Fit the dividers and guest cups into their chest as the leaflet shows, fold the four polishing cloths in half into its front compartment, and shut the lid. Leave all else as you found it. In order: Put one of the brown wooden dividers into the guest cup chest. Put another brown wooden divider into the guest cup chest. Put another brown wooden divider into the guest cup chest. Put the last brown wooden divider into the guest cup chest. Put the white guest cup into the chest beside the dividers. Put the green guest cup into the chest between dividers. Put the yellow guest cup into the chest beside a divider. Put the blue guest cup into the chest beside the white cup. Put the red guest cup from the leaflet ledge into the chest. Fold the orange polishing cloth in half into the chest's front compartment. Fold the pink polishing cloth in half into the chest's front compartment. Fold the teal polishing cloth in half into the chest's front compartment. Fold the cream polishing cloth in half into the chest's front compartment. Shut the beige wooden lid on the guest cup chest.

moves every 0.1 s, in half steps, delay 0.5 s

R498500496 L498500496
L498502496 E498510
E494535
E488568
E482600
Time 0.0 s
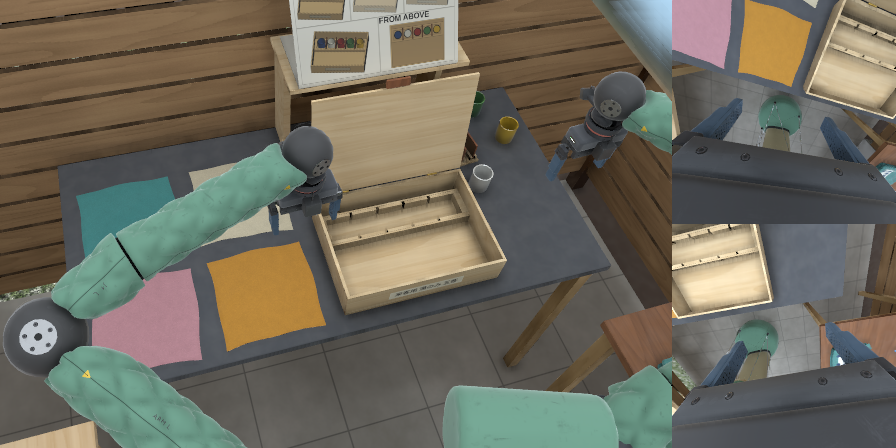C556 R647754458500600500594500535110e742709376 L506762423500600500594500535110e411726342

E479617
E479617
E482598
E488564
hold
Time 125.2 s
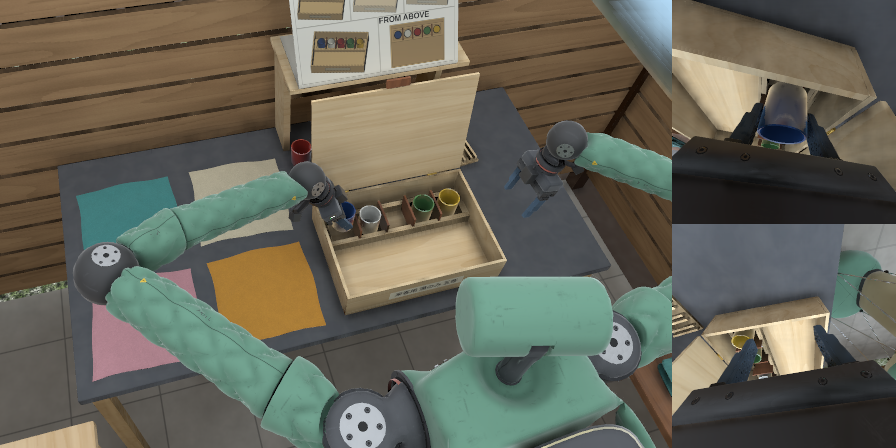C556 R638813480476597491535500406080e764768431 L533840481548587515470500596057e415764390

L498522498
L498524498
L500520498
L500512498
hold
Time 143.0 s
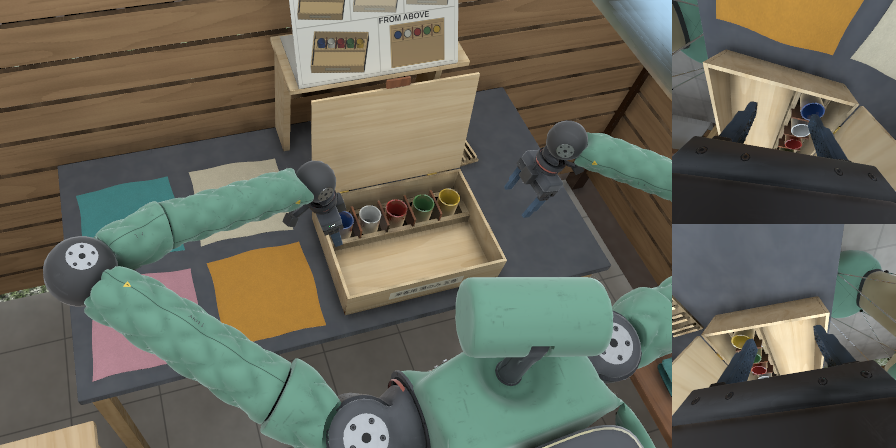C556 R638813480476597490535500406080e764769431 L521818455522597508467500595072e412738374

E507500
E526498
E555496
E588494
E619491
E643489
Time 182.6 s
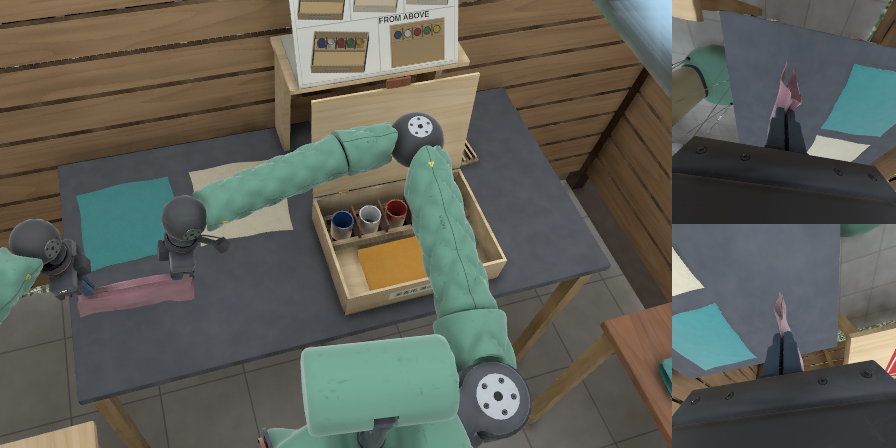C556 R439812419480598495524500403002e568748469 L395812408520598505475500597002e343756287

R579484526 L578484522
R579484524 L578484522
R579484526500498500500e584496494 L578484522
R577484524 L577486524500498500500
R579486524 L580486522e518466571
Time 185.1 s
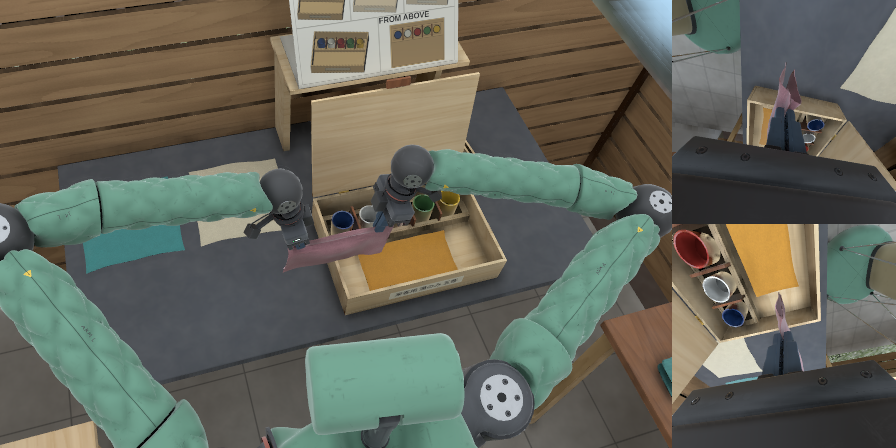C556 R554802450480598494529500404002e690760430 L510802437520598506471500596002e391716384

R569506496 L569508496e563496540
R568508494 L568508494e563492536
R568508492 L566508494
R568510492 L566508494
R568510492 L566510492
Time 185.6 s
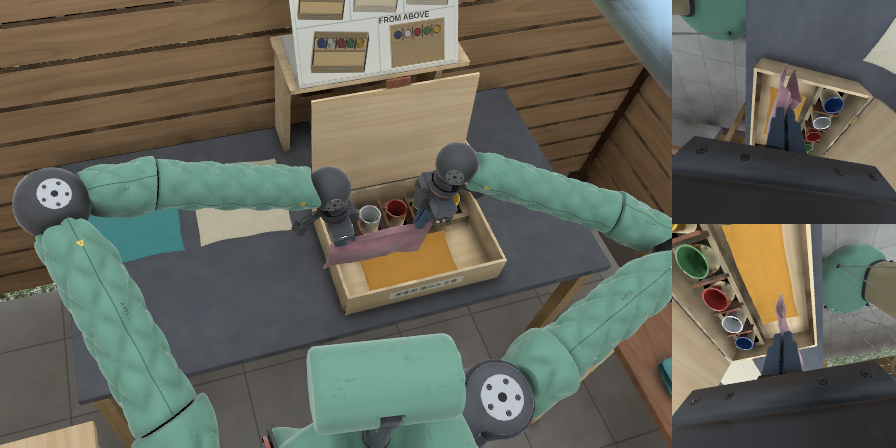C556 R576803453480598494530500405002e704766411 L532803439520598506470500595002e408714397

R562512491 L562514491
R552518492 L552518492
R535526493 L533526493
R519530495 L519532495e528510516
R507534495 L507536495
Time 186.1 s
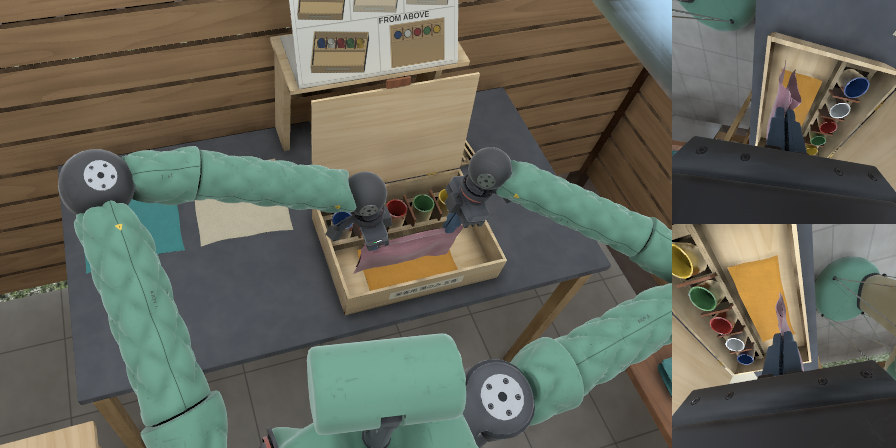C556 R594806452480598494530500405002e714771394 L550805438520598506470500595002e424713405

R503536494 L501536496
R501536494 L499536494
R501536494 L499538494
R501536494 L499538494
R501538494 L499538494
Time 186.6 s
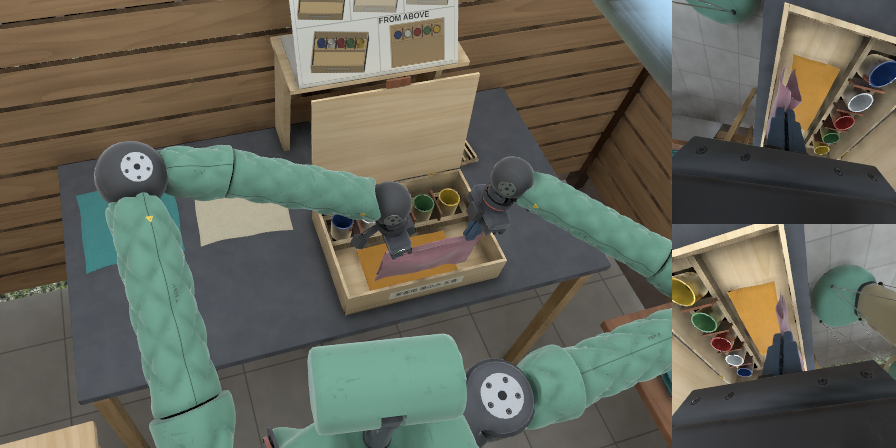C556 R603811450480598494530500405002e718773385 L560811437520598506470500595002e433714410

R499534494 L499534494
R501528494 L499530496
R501518496 L499518496
hold
hold
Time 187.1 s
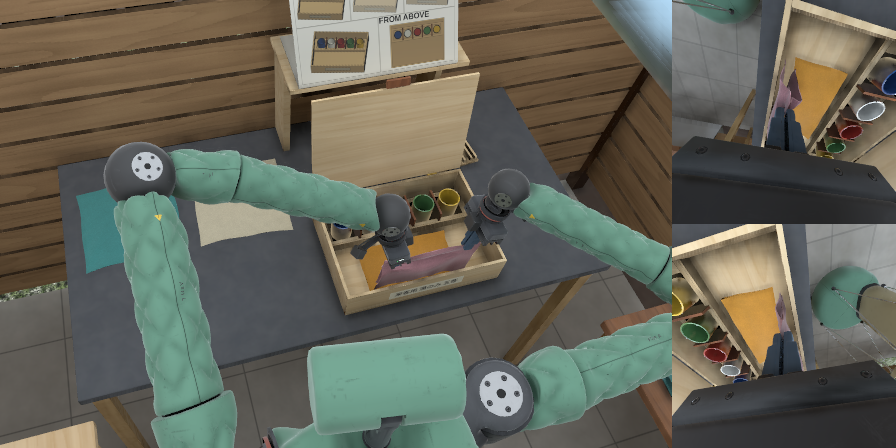C556 R604821450480598494530500405002e719773383 L560821436520598506470500595002e435719413

hold
R495510509 L495510509
R493520521 L491522521
R490528527 L488530527e503520509
R492530527 L488530527
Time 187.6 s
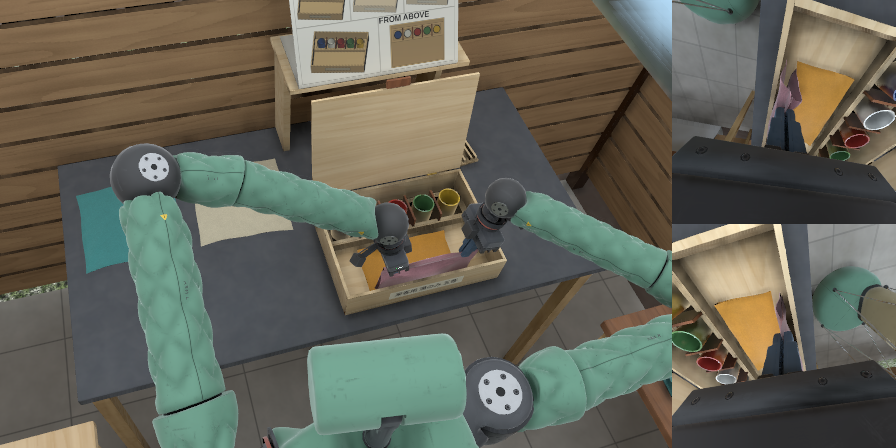C556 R604826449480598494530500405002e719773382 L560826435520598506470500595002e436721414

R490528527 L490528527502500500500
R490528527 L490528527
R490530529 L488530527
R490530527 L488530529
R492528529 L488530529
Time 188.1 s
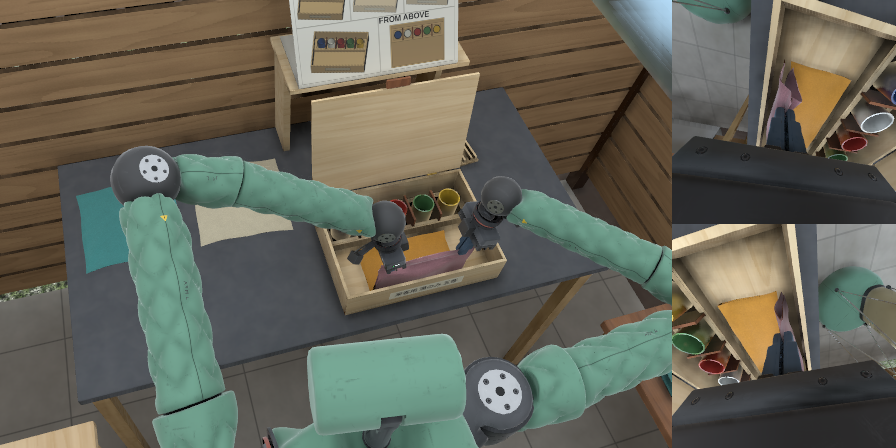C556 R603830454480598493530500405002e717773387 L559830440520598506470501595002e436724415

R490528529 L490530527
R490530527 L490528527
R492528525 L490528525
R490528527 L488530527
R490530527e483496532 L488532525e501518506
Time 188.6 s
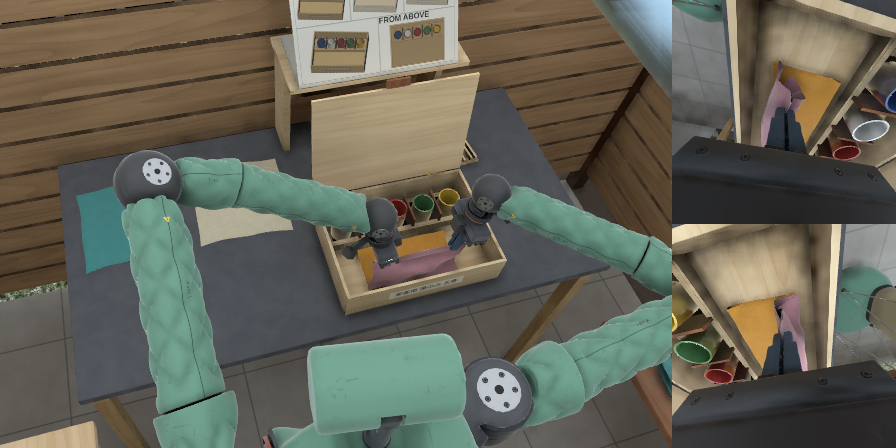C556 R600838461480598493530500405002e714774395 L556838448520598506470500595002e435731417

R490530527 L490530527e507524509
R492528529 L490530527e506530511
R492532527 L490530527e506532511
R490530525 L488530527
R491526523 L491528523
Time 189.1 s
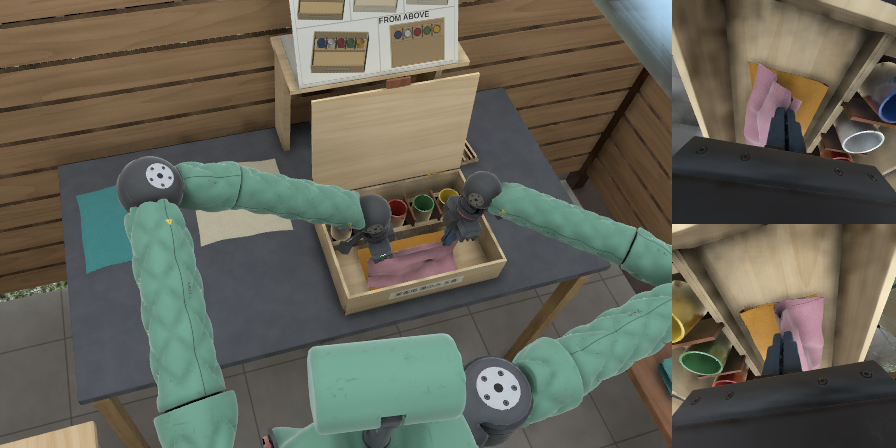C556 R598846469480598493530500405002e710774402 L554846455520598506470500595002e435737419

R493522521 L491524519
R496514512 L495512509
hold
R500500498 L498500498
hold
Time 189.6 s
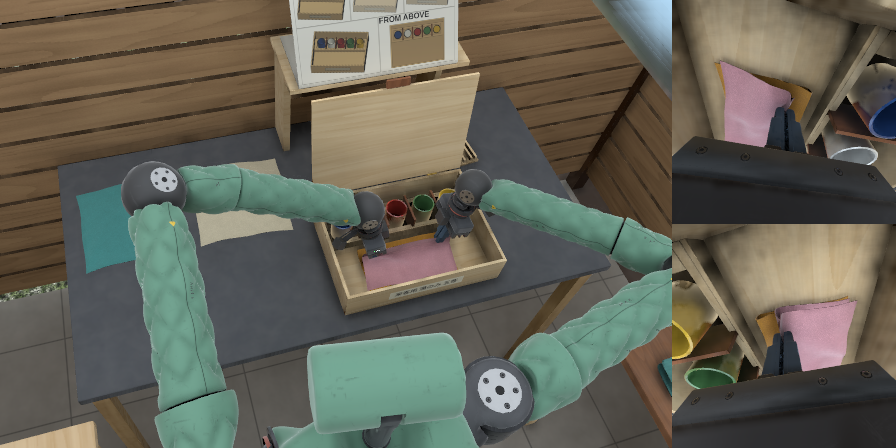C556 R596853476480598493530500405002e706774409 L552853463520598506470500595002e435743421

hold
R500500498500500500528 L498502498500500500528
hold
hold
hold
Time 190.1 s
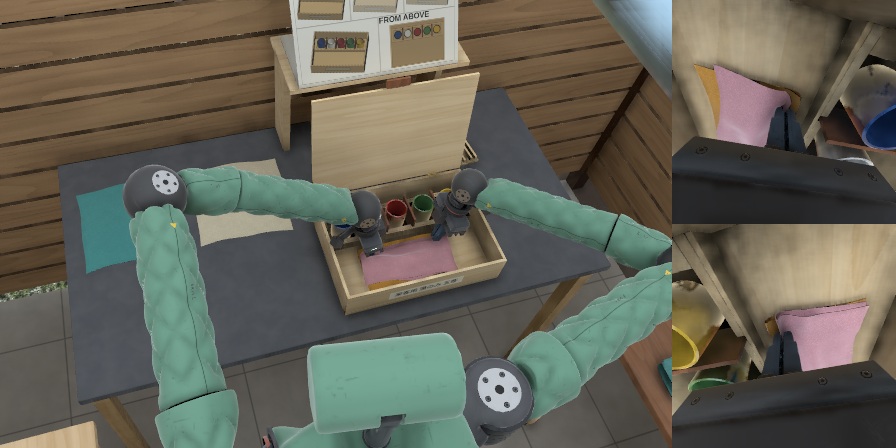C556 R595856479480598494530500405002e705774411 L551856465520598506470500595002e435745421

hold
hold
hold
hold
hold
hold
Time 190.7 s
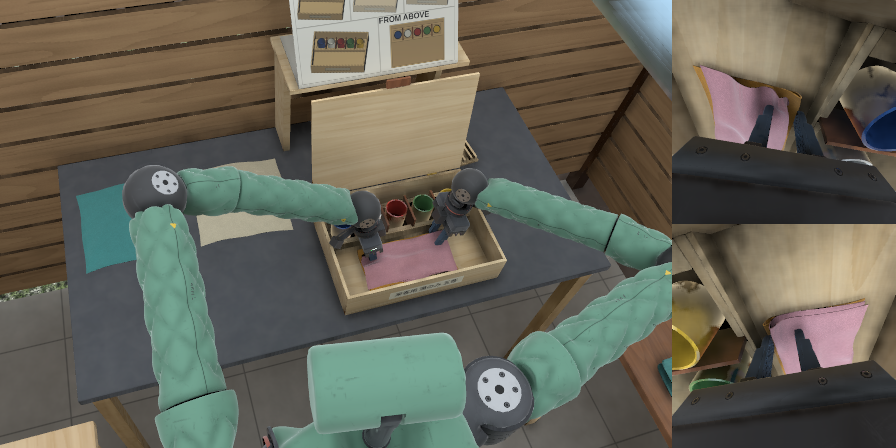C556 R595856479480598494530500405030e705774410 L551856465520598506470500595030e435745421

R496500497 L498500498
R494500497 L496500497
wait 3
R498490498 L498490498
R498478498 L498480500
R498472498 L498474500
R498474498 L499474496
R495472493 L495472491
R490468486 L492468489
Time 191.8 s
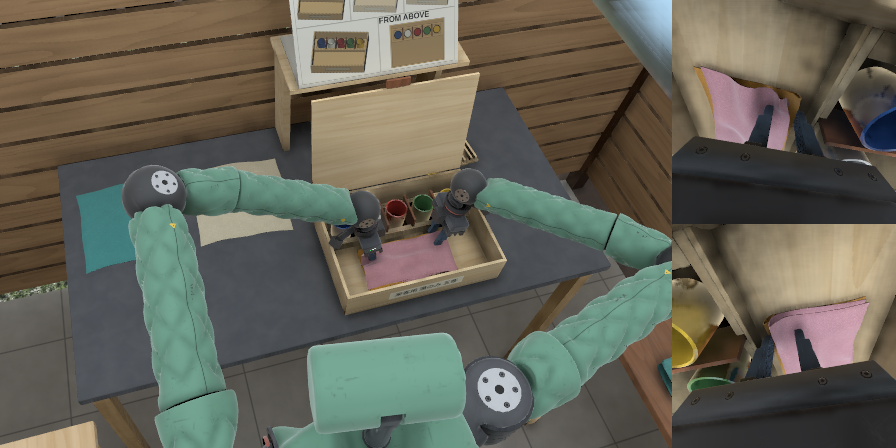C556 R594856479480598494530500405030e705774411 L551856465520598506470500595030e434744421

R485460480 L487462482
R483454475 L481454475e480466483
R482450473 L480448471
R480448471 L480448471
R480448473 L482450473
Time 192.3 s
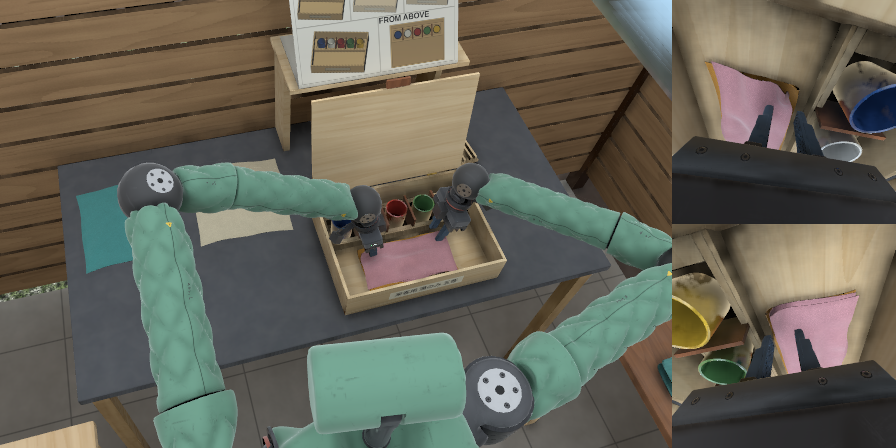C556 R594849478480598494530500405030e706773410 L550849464520598506470500595030e432740419

R483456475 L483456475
R487464482 L487464480
R490474484 L490476484
L495488491
R497496495
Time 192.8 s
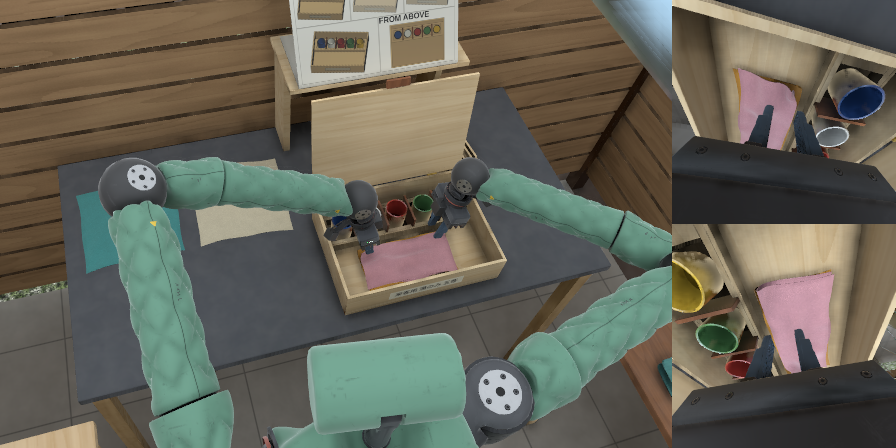C556 R589836472480598494530500405030e706772409 L546836458520598507470500595030e426731414

L498500498
hold
hold
hold
R483500491500500500516 L487500494500500500516
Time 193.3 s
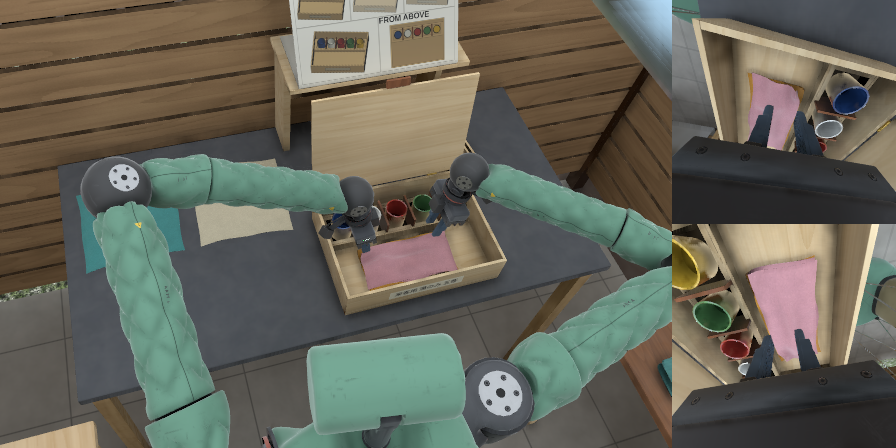C556 R587829468480598494530500405030e706771409 L543829455520598506470500595030e423727411

R464498487 L473500490
R446498480 L454498483
R437498476e469488546 L441498477e453494473
R422498470 L422498470e437492460
R410496468 L412498469e426496453
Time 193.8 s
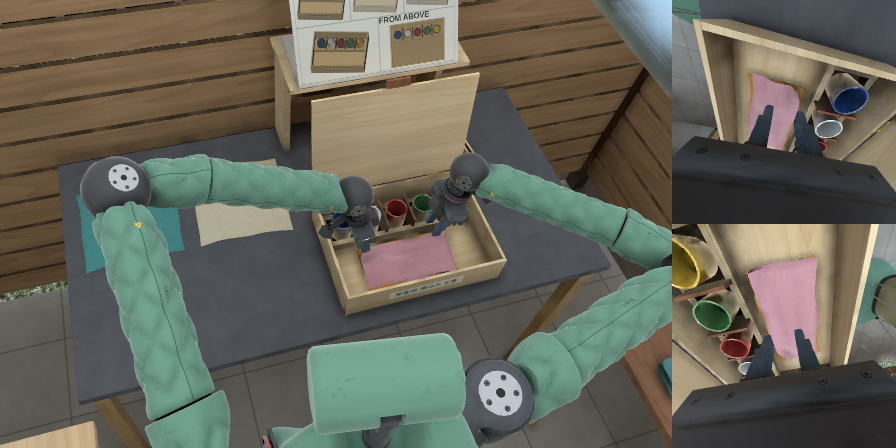C556 R586829468480598493530500405030e706771410 L543829455520598506470500595036e422727411

R398496465 L400498465e415502445
R392496464 L392498462e410502436
R394496464 L392496462e413504431
R392498462 L392496462e412506424
R394496462 L394496464e418508423
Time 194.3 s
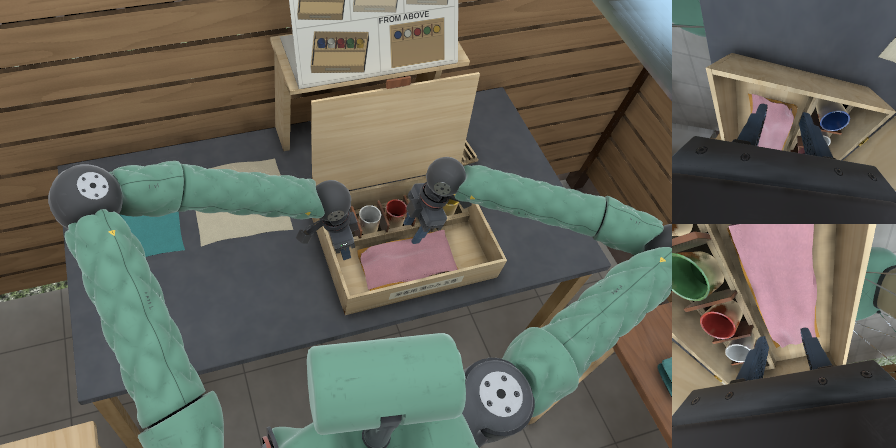C556 R568829462480598493530500405046e697768422 L526829449520598506470500595046e407725402

R392496462 L394498464e417510417
R392498464 L392498464e422514414
R392498466 L392498466e424516410
R393498474 L393498474e432520411
R389500484 L389502484e436524412
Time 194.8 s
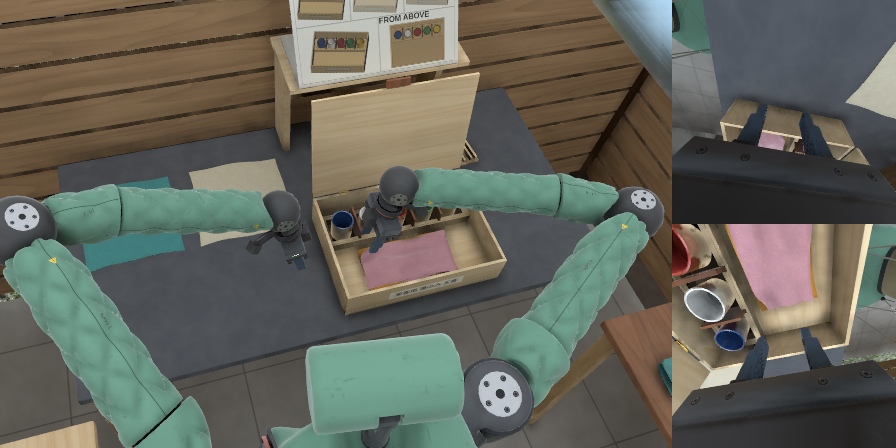C556 R541827453481598493530500405046e676764443 L498827440520598506470500595046e384726383

R387502495 L388504493e444528417
R386502503 L387502501e451528422
R388504508 L388504506500498502500e456530427
R391504510502498500500 L391504510e463528434
R389504512 L389504510e469524437
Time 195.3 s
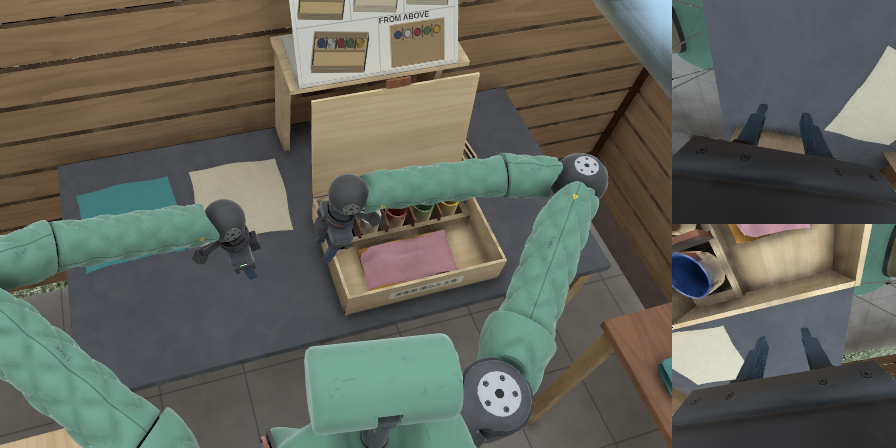C556 R513827446481598493530499405046e648761460 L470827433520598506470500595046e365730358

R389504512 L389504510e472524441
R389504512 L389504510500498500500e476526446
R391504512 L391504510e479524450
R391504512 L389504510e484522457
R393504512500498502500 L393504510e487518464
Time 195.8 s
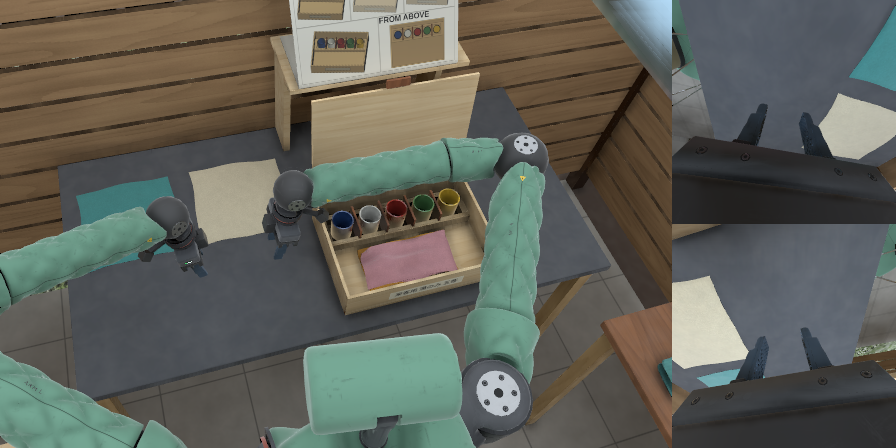C556 R483828449481598494531500405046e617760470 L441828435520598506469500595046e354737338

R393504514 L391504514
R396506521 L396506519
R406512533 L407512531500498502500
R418518547 L421518545e504510529
R437522559 L437522559e509506548
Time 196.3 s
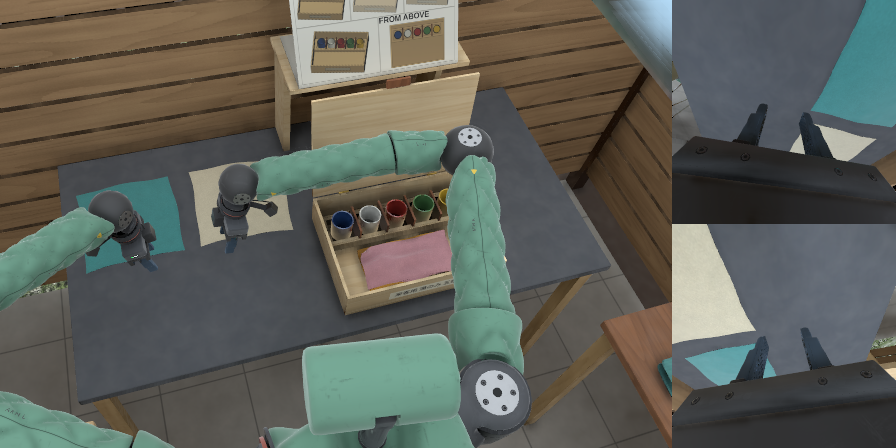C556 R453829452481598493532499405046e588761473 L411829438521598506469500595046e348743324

R447524569502500502500 L447524569e513510563
R455528574 L453526572e516512569
R457528574 L455526572e519512574
R457528574 L455528574e521516574
R457528574 L457530572e523522576
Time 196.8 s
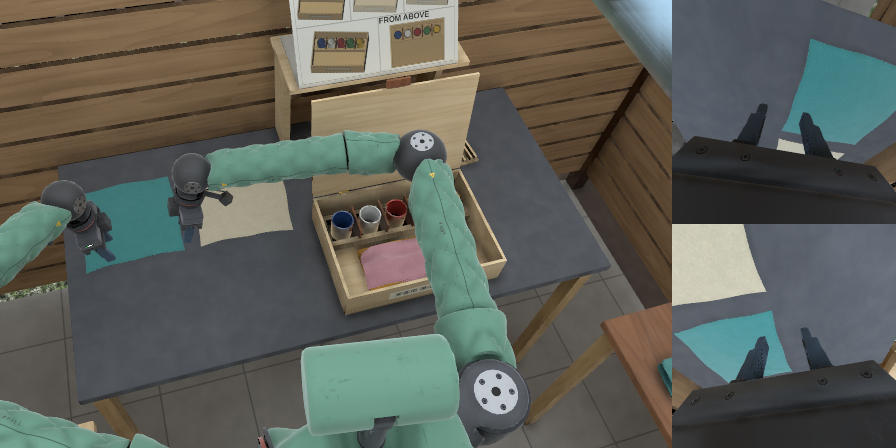C556 R430832462481598493532499405046e566766471 L388832448520598506468501595046e348746326

R464528567 L462528563
R470528554 L470528554
R480530538 L480530538
R490534525502500500500 L487534522
R496540514 L495540509
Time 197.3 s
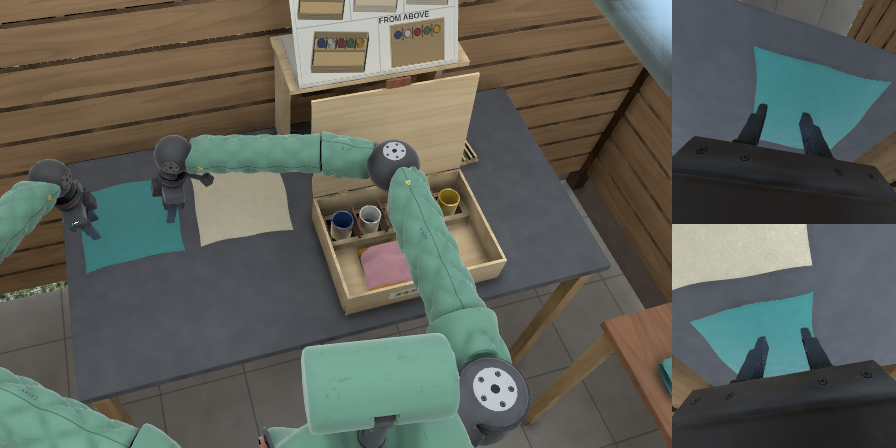C556 R417839481481598493532499405046e552772468 L375840467520598506468501595046e352750342

R499542504 L499540504
R502542500 L502542500
R504540501 L502540498e507518519
R504532501 L502532498
R502526498 L502524498
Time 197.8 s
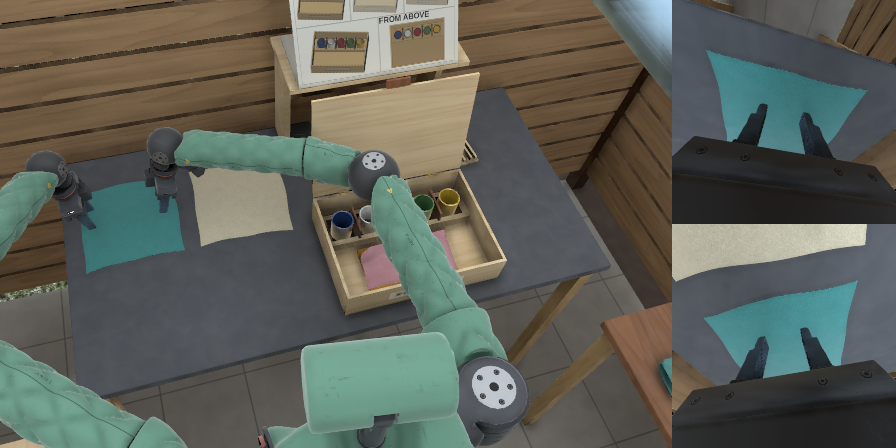C556 R411848490481598493532500405046e544778465 L369848476520598506468500595046e355755352

R502518498 L502516500
R502514498 L502512498
R502510498 L502510498
R502510498 L502510498
hold
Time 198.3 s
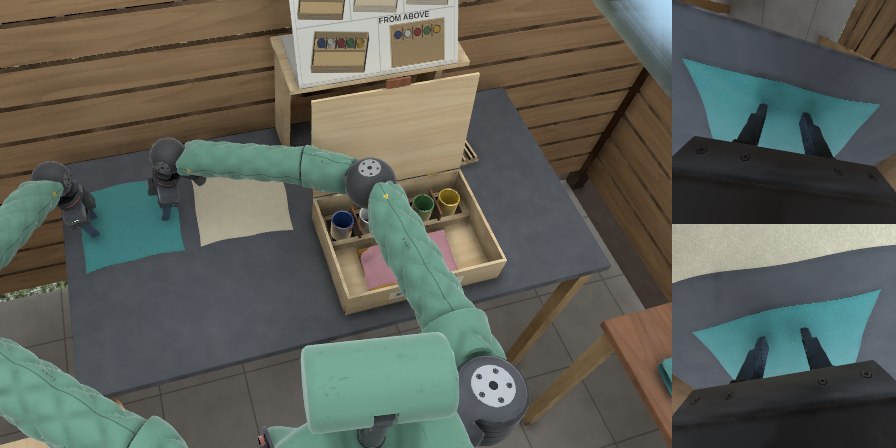C556 R411857491481598493532500405046e544783465 L369857476520598506468500595046e355759354

hold
R502504498500500500495 L502506500500500500495
hold
hold
R502504500500500500495 L502506498500500500495
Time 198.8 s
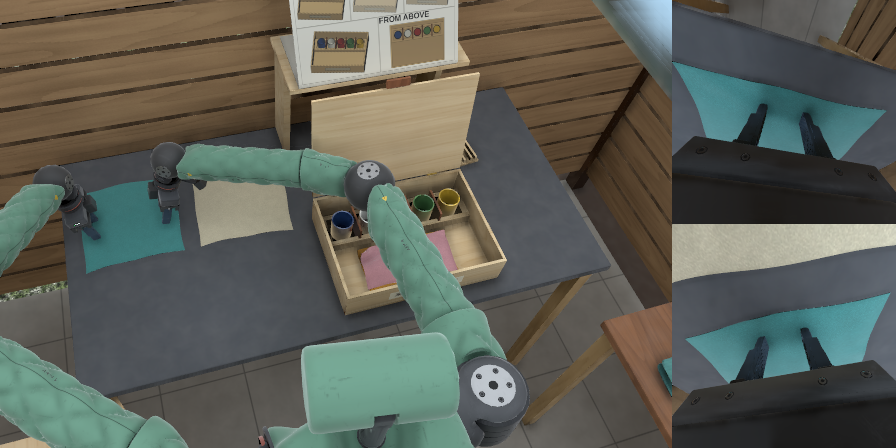C556 R411860491481598493532500405046e543785464 L369860476520598507468500595046e356760354

hold
R502504498500500500495 L505506497500500500495
hold
R502504498500500500495 L502506498500500500495
hold
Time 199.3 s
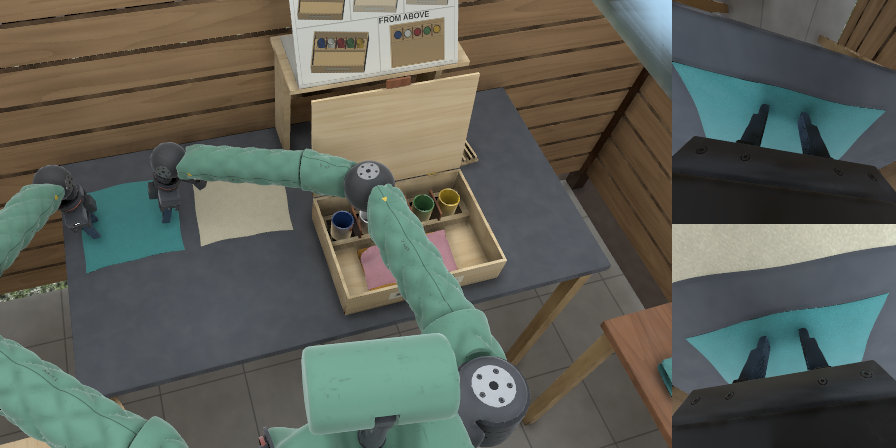C556 R411860491481598493532500405037e543785464 L369860477520598507468500595037e356760354

R502504498500500500495 L502506498500500500495
hold
R502504498500500500495 L503506496500500500495
hold
R503504496500500500495 L503506496500500502495
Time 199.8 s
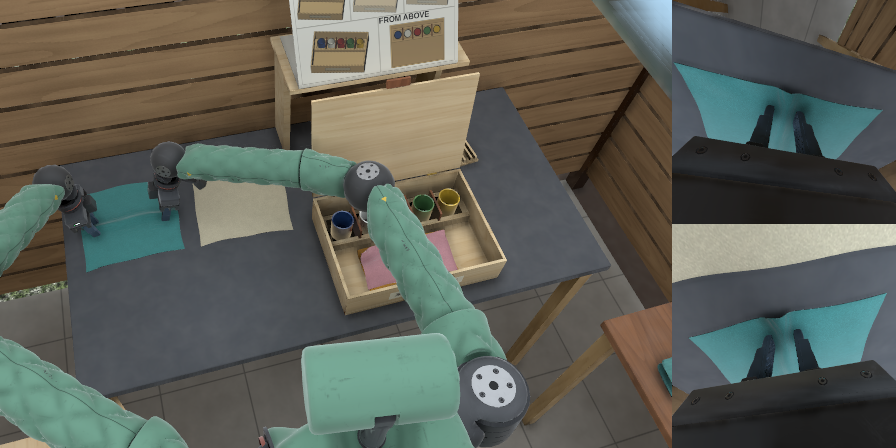C556 R411860491481598493532500405028e543785464 L369860476520598507468500595028e356760354

hold
R502504498500500500496 L504506499500500500495
hold
R502504498500500500497 L502506498500500500497
hold
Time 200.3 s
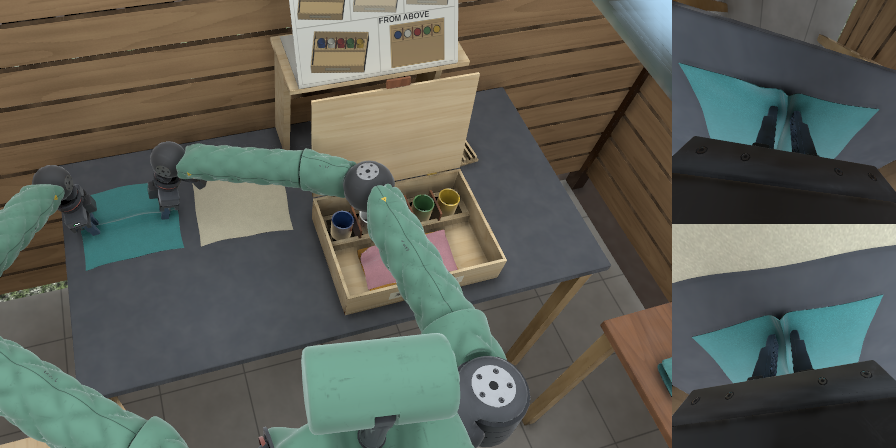C556 R411860491481598493532500405014e543785464 L369860476520598507468499595015e355760354

R502504498500500502497 L502506498498500500497
hold
hold
hold
hold
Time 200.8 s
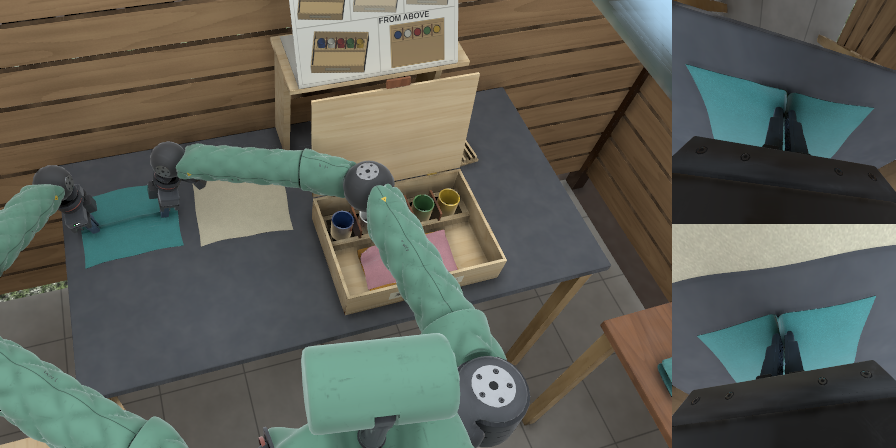C556 R411860491481598493532500405005e543785464 L369860476520598507468499595005e355760354

R502504498502500500504 L503506496500500500504
hold
hold
hold
hold
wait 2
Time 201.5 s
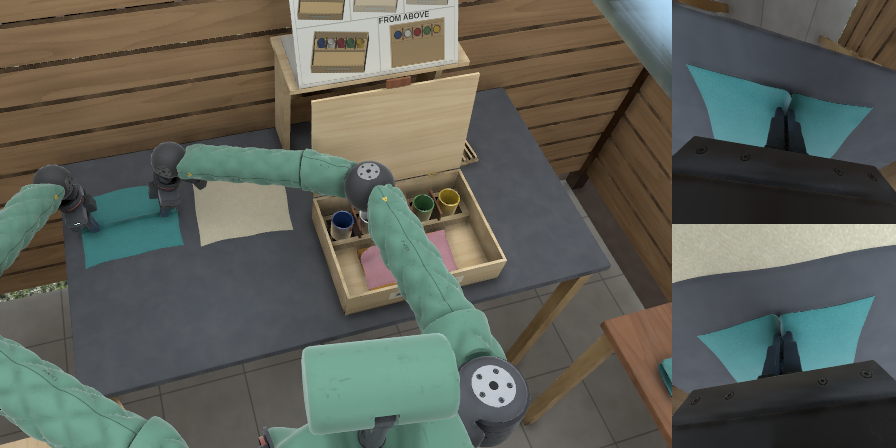C556 R411860491480598494532500405002e543785464 L369860476520598507468500595002e356760354

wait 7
R502492498500500500490 L503494496500500500490
R502480498 L503482496
R502470498 L502472498
R504468499 L504468499
R504470499 L502468498
R502472498 L502470498
R502468498 L500468498
R502462498 L502462498e505484507
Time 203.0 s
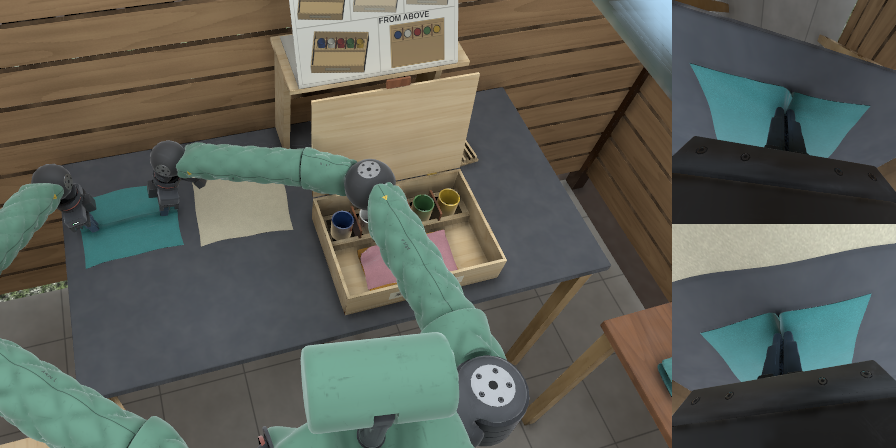C556 R411857491480598494532500405002e544783465 L369857476520598507468500595002e355759353

R502450498 L502450498
R502440498 L502440498
R504436501 L502436498
R504434501 L502434500
R502436498 L502436500
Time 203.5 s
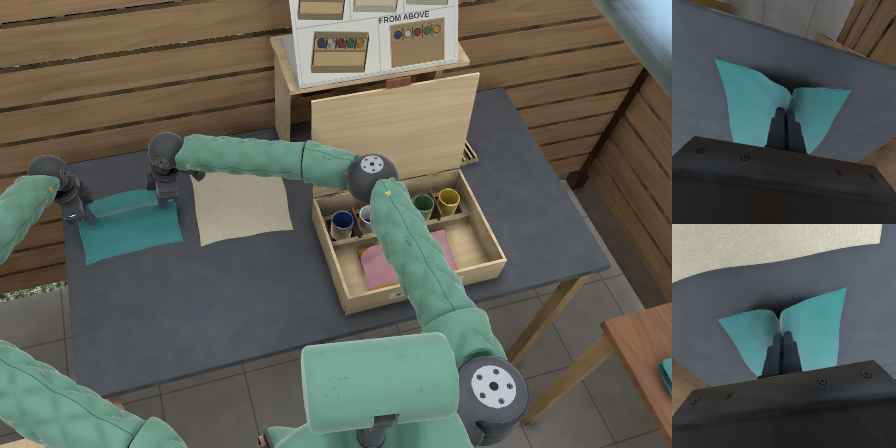C556 R411848491480598494532500405002e545778465 L369848476520598507468500595002e355755352

R502434498 L504434499e507472505
R507434495 L507436493e506472501
R514438486 L514434488
R533450468 L531448470
R549462453 L549462453
